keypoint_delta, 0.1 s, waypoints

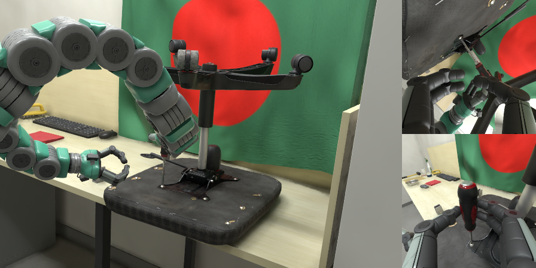R -85 353 1318, -20 25 95, 98 1 20, 25, tips 0 -21 144, 12 21 146, -12 20 145. L -193 435 1261, 89 13 44, -27 -63 73, 12, tips 0 15 129, 12 -14 130, -12 -14 130. Camera 591, 2 25 97, 100 -7 0

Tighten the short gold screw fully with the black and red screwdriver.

R448499501605501515577500485t500526488i500476490m500479491 L500499500502505496499499503t500500500i500501500m500500500
